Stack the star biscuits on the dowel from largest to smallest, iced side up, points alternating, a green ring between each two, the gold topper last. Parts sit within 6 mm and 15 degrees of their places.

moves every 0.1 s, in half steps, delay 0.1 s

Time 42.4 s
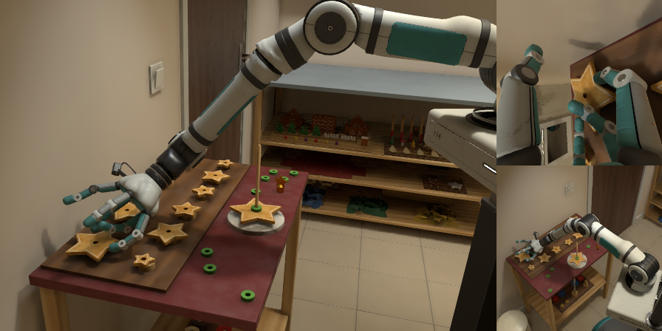C523 R429628462435555447572568482085t500407646i546485646m494492629r472539647l414472647e541522483

R502506501
hold
hold
Ri489503500r507490500
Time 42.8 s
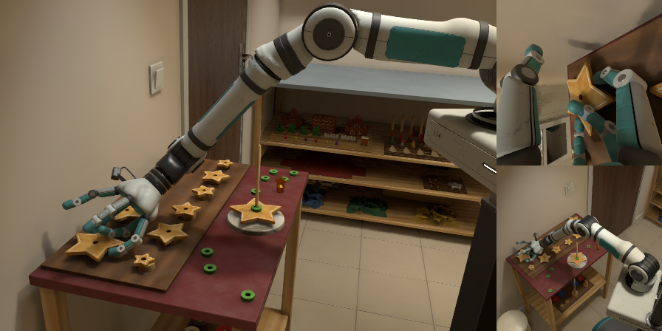C523 R428630462435554447571568482085t500407646i546485646m494492629r472539647l414472647e541524483

hold
Ri490503500
Ri491503499r505493499
Ri488506498r509490498
Rr511489496
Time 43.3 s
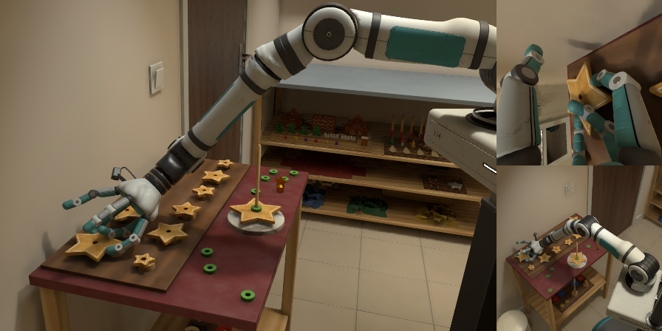C523 R428630462435554447571568482080t500407646i540486648m494492629r474533648l414472647e541524483

Rr513489495
Rr514489495
Rr515490494
hold
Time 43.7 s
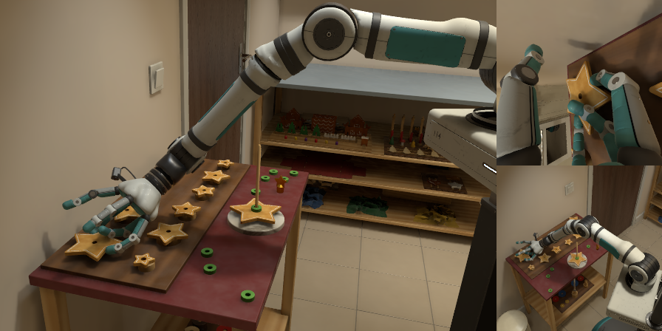C523 R428630462435554447571568482079t500407646i540485648m494492629r476532648l414472647e541524483

hold
R503490499
R503478499
R504466500
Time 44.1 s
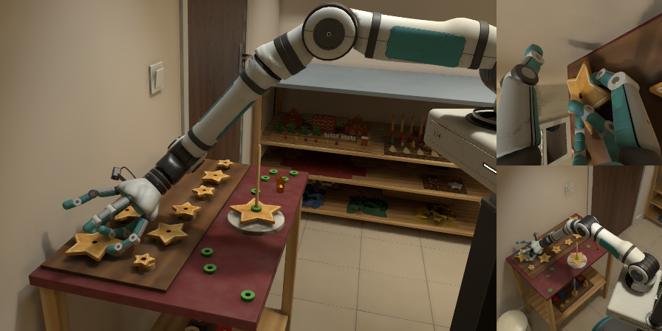C523 R429630462435555447571568482079t500407646i541484649m494492629r478532647l414472647e541524483

R505460503
R505472503
hold
hold
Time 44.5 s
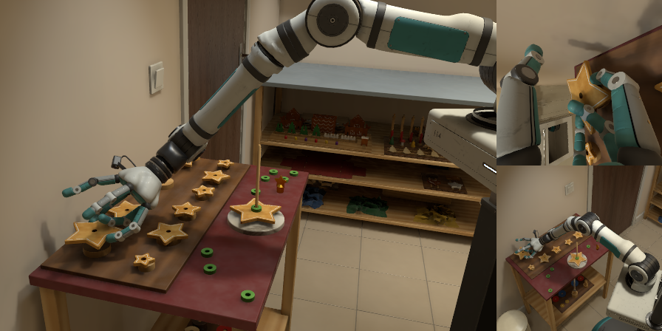C523 R429623463435554447571568482079t500407646i541484649m494492629r478533647l414472647e542518483

hold
R506484501500504500500
R511470502500508500500
R520458505500510500500
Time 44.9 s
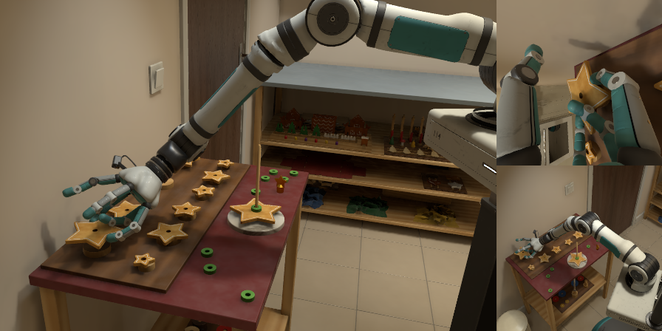C523 R429622463434555448571568481079t500407646i541484649m494492629r478533647l414472647e543517483

R532452513500510500500
R547446519500510500500
R562446526500510500500
R575444531500508500500
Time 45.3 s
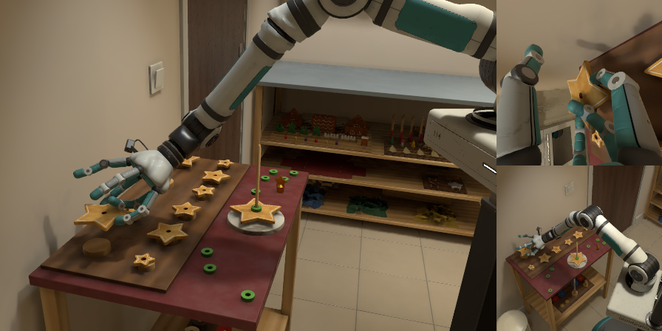C523 R436613465431555453569568476079t500407646i541484649m494492629r478533647l414472647e547503483

R581444536500506500500
R585446538500506500500
R586450539500506500500
R589452538500506500500
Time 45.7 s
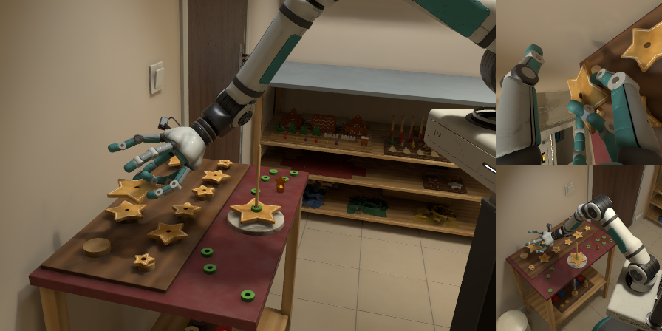C523 R455600474427554458567568471079t500407646i541484649m495492629r478533647l414472647e560481486

R589454538500506500500
R588456540498506499500
R590458541498506499500
R592462542501506498500
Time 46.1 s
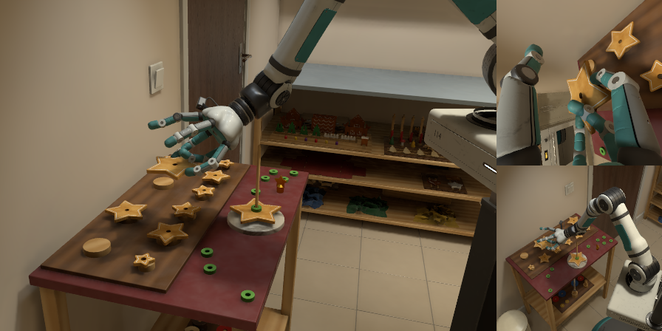C523 R471591481425554461566568468079t500407646i541484649m495492629r478533647l414472647e570472488

R592464542500508500500
R592470545500508500500
R593478547500508500500
R591488546500508500500
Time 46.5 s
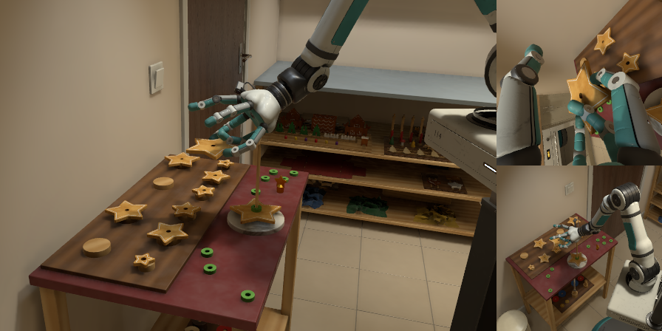C523 R491584491423554466564568464079t500407646i541484649m495492629r478533647l414472647e585462489

R583496544498506499500
R570502538498504499500
R556504532500504500500
R539504521
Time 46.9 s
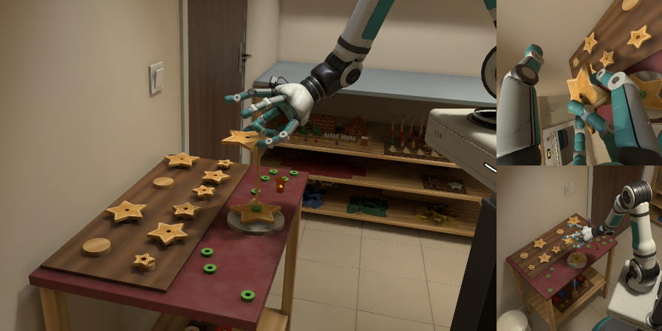C523 R508583500422554470562568461079t500407646i541484649m495492629r478533647l414472647e594458492

R524502515
R512502507
hold
hold
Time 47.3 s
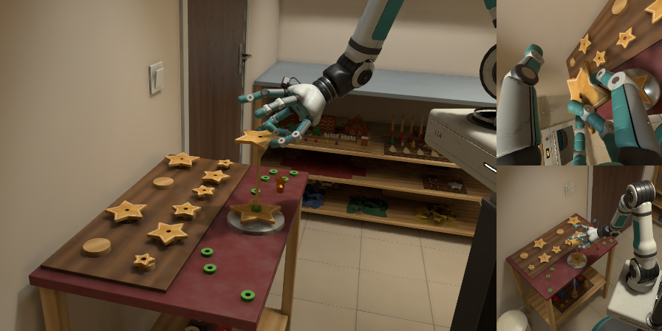C523 R514583504421554471561568460079t500407646i541484649m495492629r478533647l414472647e596457494

hold
hold
R501506498500502500500
R501512498
R501514498500502500500
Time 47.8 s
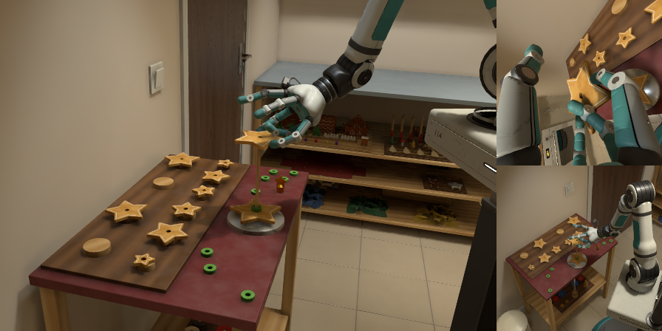C523 R514585504421554471561568460079t500407646i541484649m495492629r478533647l414472647e595458495

R500512500
R502512501
R502512501
R503516499
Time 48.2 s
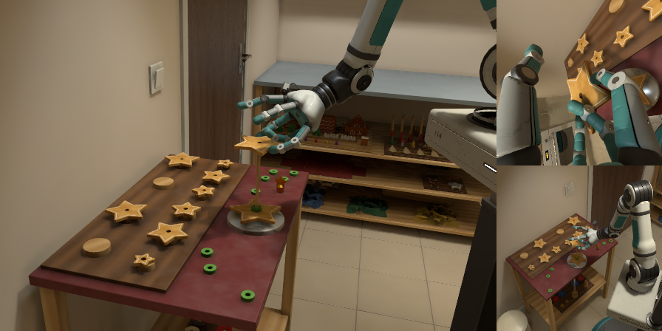C523 R514587504421554472561568460079t500407646i541484649m495492629r478533647l414472647e594459496

R503522499
R502534501
R502544501
R500554500
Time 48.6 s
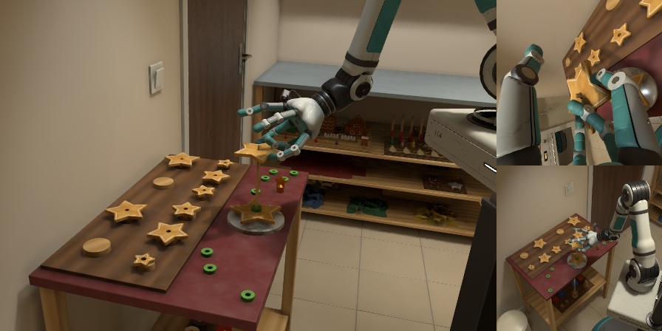C523 R514593504421554472561568460078t500407646i541484649m495492629r479532647l414472647e590463500

R501560498
R503562499
R502562501
R503562499
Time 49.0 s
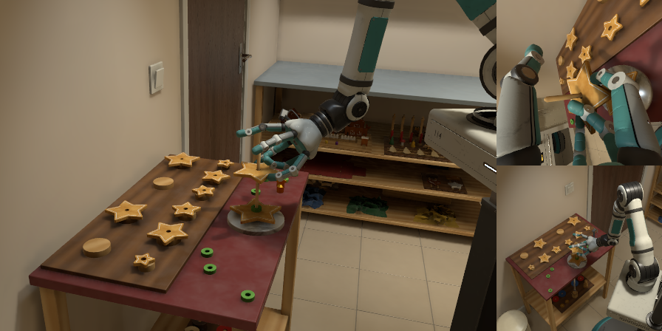C523 R514607504421554472561568460078t500407646i541484649m495492629r479532647l414472647e578475509

R503560499
R503554499
R502546501
R503536499
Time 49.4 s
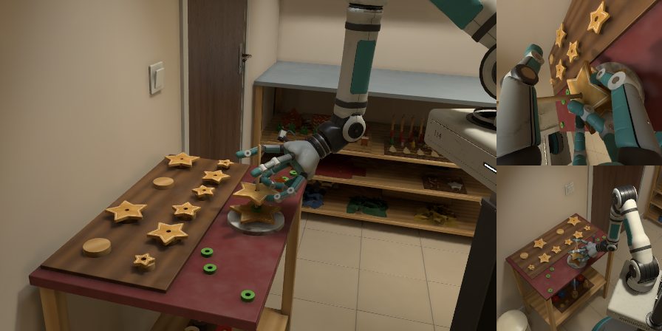C523 R514619504421554472561568460078t500407646i541484649m495492629r479532647l414472647e573484514

R503528499
R503520499
R503512499
R503504499
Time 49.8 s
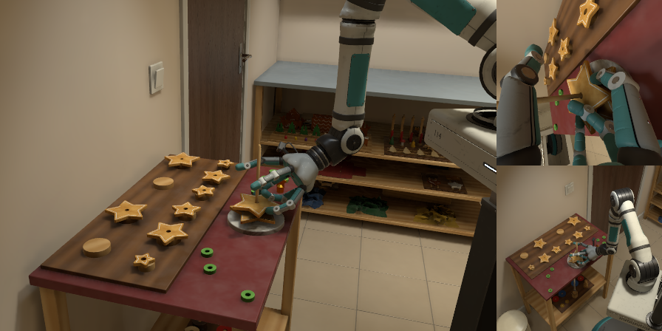C523 R514626504421554472561568459078t500407646i541484649m494492629r479532647l414472647e570490517

hold
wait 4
R501498498
hold
hold
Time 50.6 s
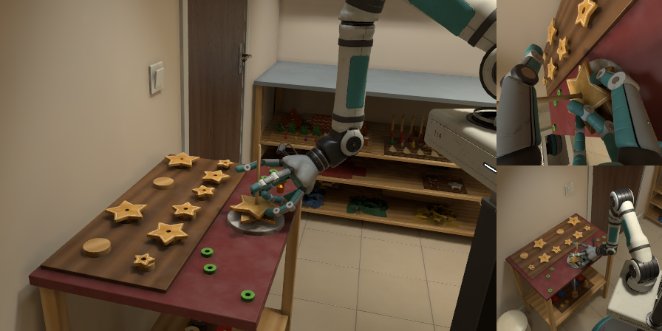C523 R514626504421554472561568459078t500407646i541484649m495492629r479532647l414472647e569491517

hold
Ri507498500m495493489r493510500
Ri510497500m493491486
Ri513496500r492510500
Ri507498499m496495489r493508500
Ri500501499m498497492r497502500
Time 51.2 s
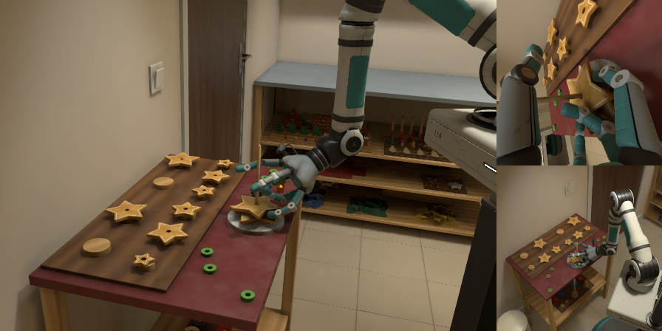C523 R514626504421554472561568459091t500407646i549482649m489485618r473541647l414472647e569491517

Ri497503498m499499493r499499500
Ri497503499m500499494
Ri498502499m500500494
Rm500500494
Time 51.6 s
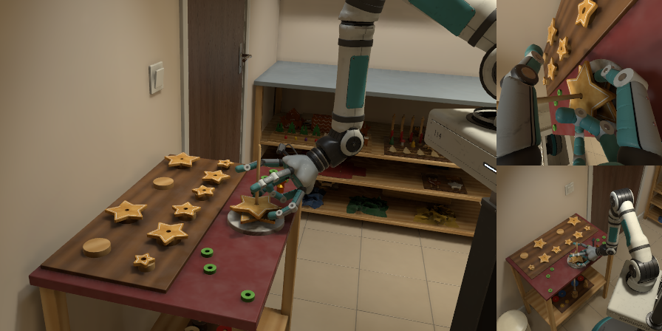C523 R514626504421554472561568459095t500407646i549484647m487482605r470542647l414472647e569491517

Rm500500494
Rm500500494
Rm500500494
R503496499m500500494
R503486499m500501494
R503470499m501501495
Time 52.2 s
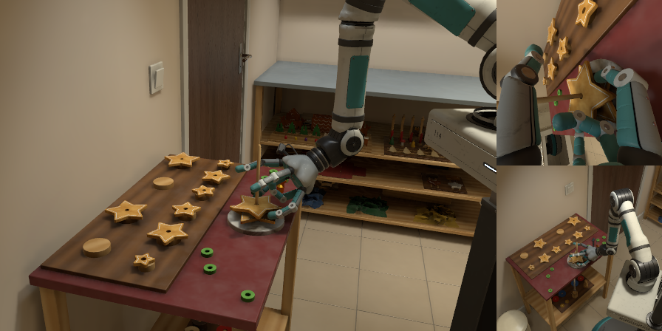C523 R514626504421554472561568459095t500407646i548484647m487482598r470542647l414472647e569491517

R503450499501500498500
R504434500500500496500
R504416500501500494500
R503404499502500492500
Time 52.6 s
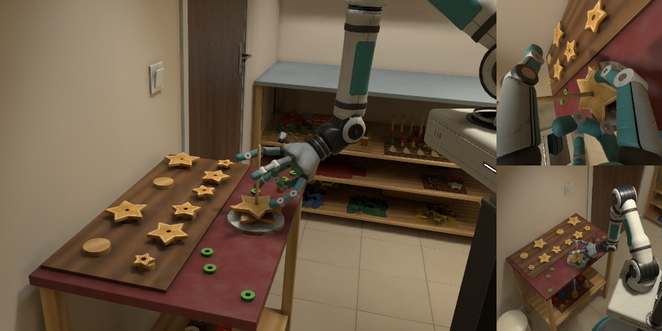C523 R514617504422556472562567460094t500407646i548484647m488483593r470542647l414472647e574481512

R495402492502500492500
R487408483504502490500
R473424472504502490500
R460444462502500492500
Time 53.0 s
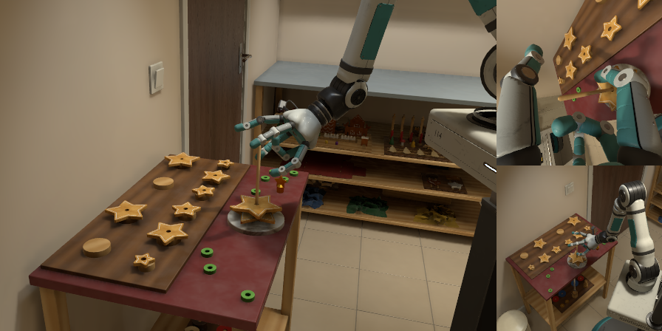C523 R512595502426562475566563460094t500407646i548484647m488483593r470542647l414472647e590460494

R448466452502500492500
R441486443504500490500
R442510438504500490500
R447532437504500490500
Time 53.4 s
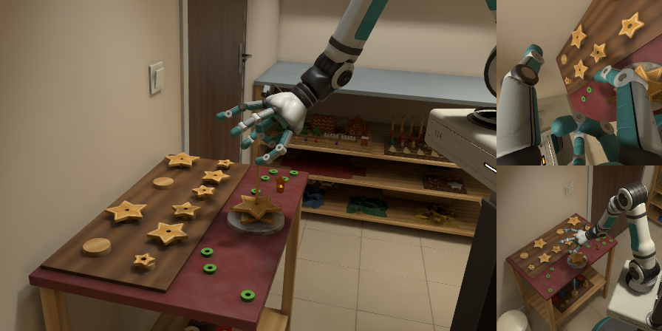C523 R503589492430567476570560462094t500407646i548484647m488483593r470542647l414472647e590458486

R458556442504502490500
R471574445502502492500
R484588450501500494500
R492594455503500495500
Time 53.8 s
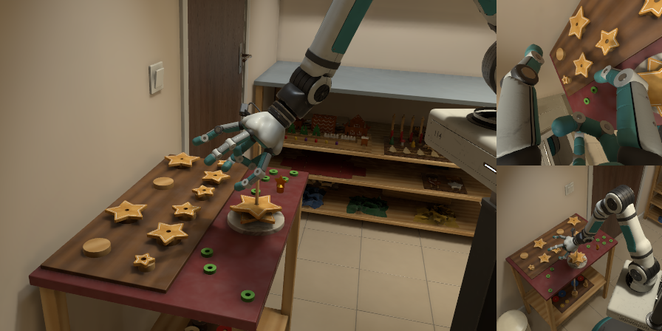C523 R493601479434572479574556462094t500407646i548484647m488483593r470542647l414472647e578464481

R498590461502500497500
R502582466
R503568476501500498500
R504552482
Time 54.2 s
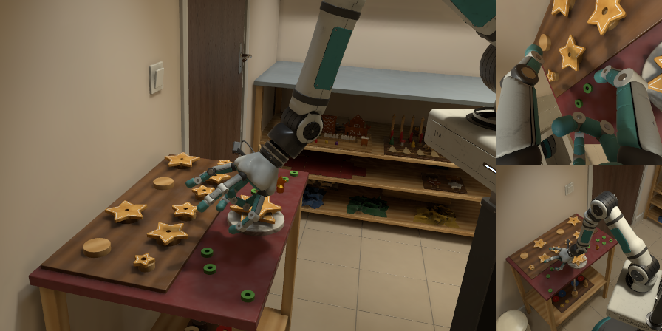C523 R491620470437575479576554463094t500407646i548484647m488483593r470542647l414472647e563477478

R503534488
R502520492
R502508497
hold
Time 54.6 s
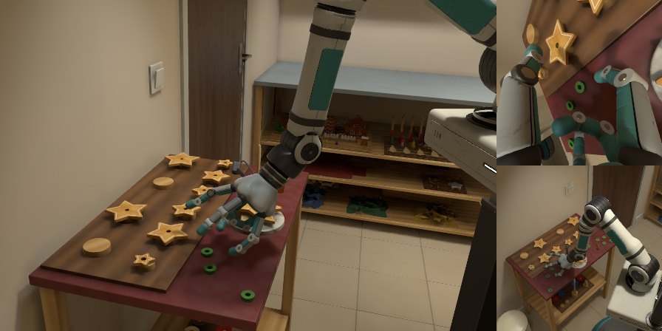C523 R492630467437575480576553464094t500407646i548484647m488483593r470542647l414472647e557484477

hold
hold
hold
R501498503
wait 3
Ri491503502r506491501
Rr506492502
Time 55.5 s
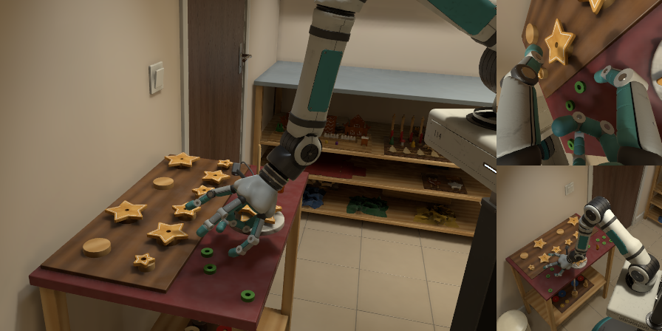C523 R492630467437575480576553463094t500407646i548484647m488483593r470542647l414472647e557484477

Ri491503501r506492501
Ri488504499r507491500
Ri488504499r507490499
Ri488504498r507490498
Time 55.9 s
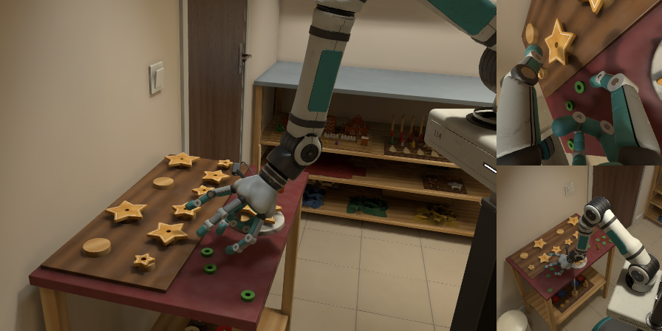C523 R492630467437575480576553463086t500407646i536488648m488483593r478531648l414472647e557484477

Ri491503499r506492499
hold
hold
hold
